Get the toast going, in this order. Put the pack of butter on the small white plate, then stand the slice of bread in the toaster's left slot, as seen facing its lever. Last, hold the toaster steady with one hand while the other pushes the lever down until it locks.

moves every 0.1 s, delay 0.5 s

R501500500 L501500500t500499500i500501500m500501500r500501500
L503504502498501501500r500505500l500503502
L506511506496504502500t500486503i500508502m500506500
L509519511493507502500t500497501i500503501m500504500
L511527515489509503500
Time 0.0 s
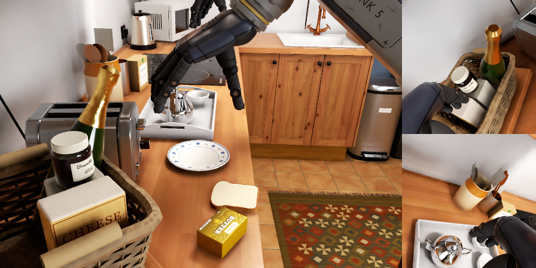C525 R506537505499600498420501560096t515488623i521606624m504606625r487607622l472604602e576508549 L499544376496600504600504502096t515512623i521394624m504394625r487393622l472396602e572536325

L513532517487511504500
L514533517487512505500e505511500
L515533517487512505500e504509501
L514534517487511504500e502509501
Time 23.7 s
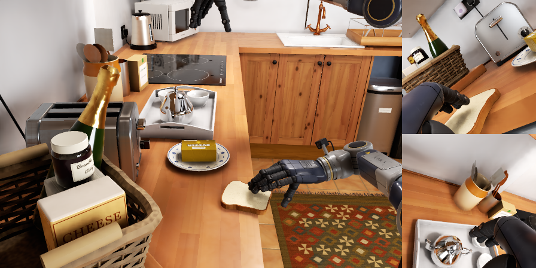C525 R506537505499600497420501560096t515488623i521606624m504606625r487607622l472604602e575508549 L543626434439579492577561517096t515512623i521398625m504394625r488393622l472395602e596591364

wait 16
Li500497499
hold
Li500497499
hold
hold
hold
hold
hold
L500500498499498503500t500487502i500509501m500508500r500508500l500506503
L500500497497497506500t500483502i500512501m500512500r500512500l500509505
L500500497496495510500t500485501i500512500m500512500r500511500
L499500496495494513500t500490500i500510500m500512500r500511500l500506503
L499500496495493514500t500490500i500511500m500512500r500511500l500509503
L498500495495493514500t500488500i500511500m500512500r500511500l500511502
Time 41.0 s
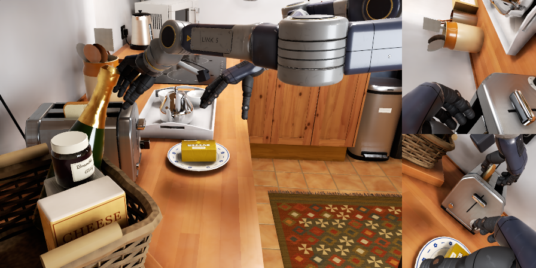C525 R520584470485599498402485484065t579554604i525632609m504636616r485625614l469607600e579537551 L454573456439579489523505403044t515483624i521424625m504424625r488423622l472421609e539524376

R485504496i500501499 L502510499
R472507494 L501514499
R460510492t501500500e479500484 L501512499
R455511491e477500481 L501507500
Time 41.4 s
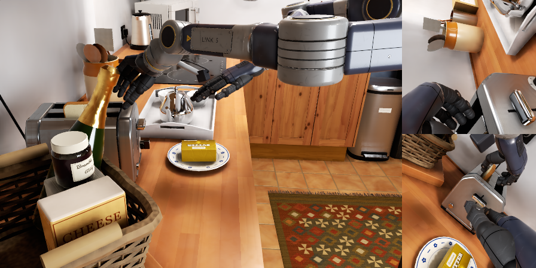C525 R520584470485599498403485484030t559602575i527642599m504652603r483642600l462618591e579537551 L454573456439579489523505403044t515483624i521424625m504424625r488423622l472421609e539524376

R456510491t499500500e478501479
R462511492t497501500e481503480
R468512494e485505482
R479516496t499501500e491508487
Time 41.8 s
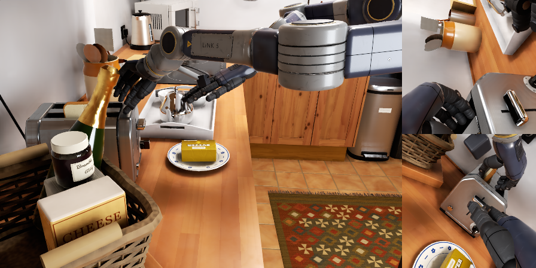C525 R511587468485599498402485484030t556604575i527644597m504653602r483644598l460621588e573538546 L454577456439579489524505403044t515483624i521424625m504424625r488423622l472421609e539527376

R491521498e497511492
R499524499e501514495
R501524500e502514496 Li501499500
R501525500t500500499
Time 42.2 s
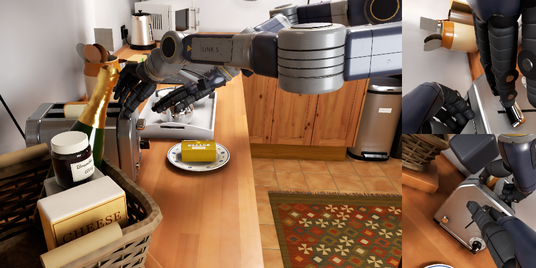C525 R494591464486599498402486484030t556603575i527644597m504653602r483644598l460621588e566538539 L454578456439578490523506403044t515483624i521424625m504424625r488423622l472421609e539527376

R501525500t499500500 Li501498501
R501524500t499500500
R501522500t498501500m501497504
R500519500m501496505
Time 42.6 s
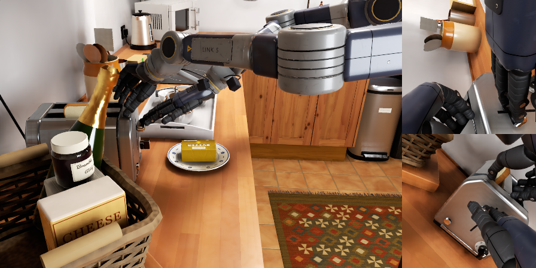C525 R488599463485599498403485484030t556604574i527644597m504654601r483644598l460621588e564542535 L454578456439578490523506403044t515483624i521424625m504424625r488423622l472421609e539527376

R500517500l501500500e499504495
R501514500t502499500l501500500
Rt501500500r500499501 Li502498500
Rl499500500
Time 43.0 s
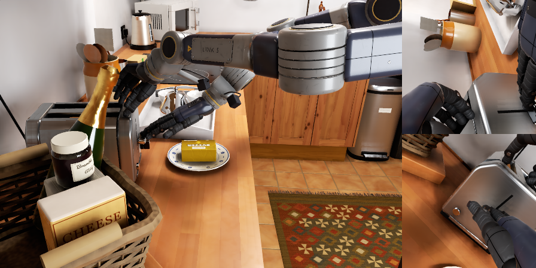C525 R488609463484599498403484484031t556603574i527644597m504656599r483645597l460621588e566549533 L454578456439578490523506403044t515483624i521424626m504424625r488423622l472421609e539527376

Rm500493508r500497504l499503496
Rm500493509r500496504
R502500501m501492510 Lt500508500i502490500m500492500r500492500l500492500
R503490501m501491510r500496504 Lt500517500i502479499m500483500r500485500l500485498
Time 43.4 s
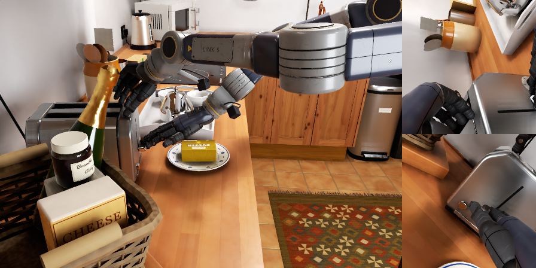C525 R488615463482598497403482484031t556604574i527644597m504657597r482647595l461620589e567552532 L454578456439578490523506403044t515483624i521424626m504424625r488423622l472421609e539527376

R511479502m501490510r500497504 L502497500t500521500i502472498m500480500r500481500l500482496
R523472505r500500501e504483516 L503486499i501476497m500485500r500485499
R534469507m500501499r500501499e511484521 L508474494i500489499e500483490
R544471508m499505495r500502498e517488523 L519470484i498502501l500498499
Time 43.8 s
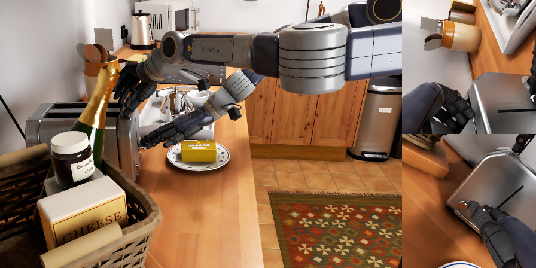C525 R488615463481598497403481484031t556604574i527644597m504657598r482646595l461621588e567552532 L454578456439578490524506403045t515483624i521424625m504423625r488423622l472421609e539527376

R548474507m499506495e520491522 L528474473i498507502r500499500
R547476507e520492520 L533481466i499507501
R539480506m500501499e516492515 L529488467
R528486505m500501498 L522493475
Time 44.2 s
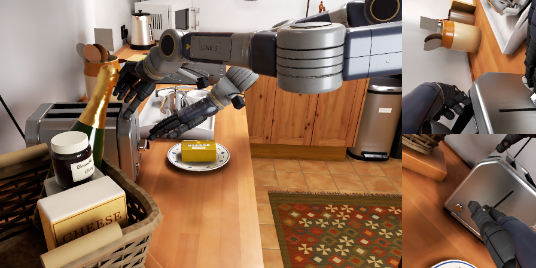C525 R492608464484599497403484484026t556604574i527644597m505647608r482643599l461621588e568548536 L454576456439579490523505403089t515503624i523396624m504403626r488404622l472402606e539526375

R517492503m500502497 L514496486
R507497502m500503497 L506499495
R502499501
hold
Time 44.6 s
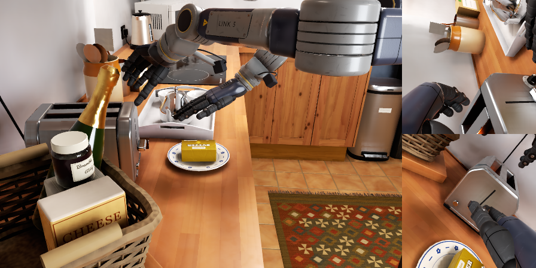C525 R514595468484599497403484484029t556604574i527644597m504654602r482645597l461621588e579544548 L466564444439578490523505403090t515505624i521401625m504401626r487400621l472400605e544515356

Rm500501499
Rm500499500
Rm500499501
R502499499
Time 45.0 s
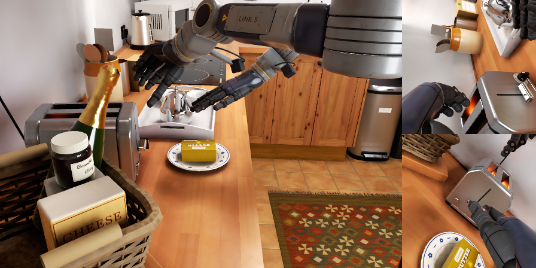C525 R520592470485599498403485484029t556604574i527644597m504654602r482645597l461621588e581543550 L471562439439578490523505403090t515505624i521401625m504400626r487400621l472400605e547515352

hold
R502500499
hold
hold
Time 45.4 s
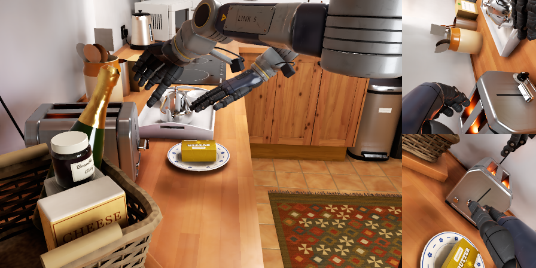C525 R520592470485599498403485484029t556604574i527644597m504654602r482645597l461621588e581543550 L471562439439579490523505403090t515505624i521401625m504400626r487400621l472400605e547515352

hold
hold
hold
hold
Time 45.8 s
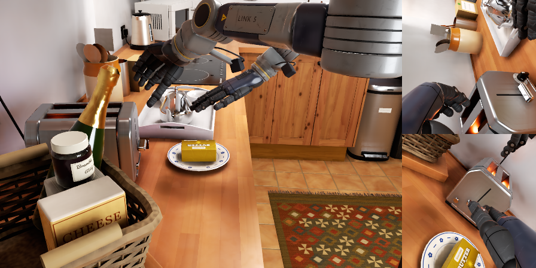C525 R520592469485599498403485484029t556604574i527644597m504654602r482645597l461621588e581543550 L471562439439579489523505403090t515505624i521401625m504400626r487400621l472400605e547515352

hold
hold
hold
hold
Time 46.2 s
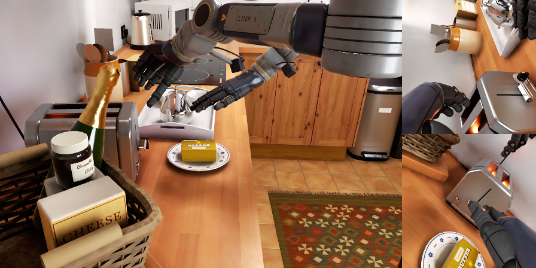C525 R520592469485599498403485484029t556604574i527644597m504654602r482645597l461621588e581543550 L471562439439579489523505403090t515505624i521401625m504401626r487400621l472400605e547515352

done
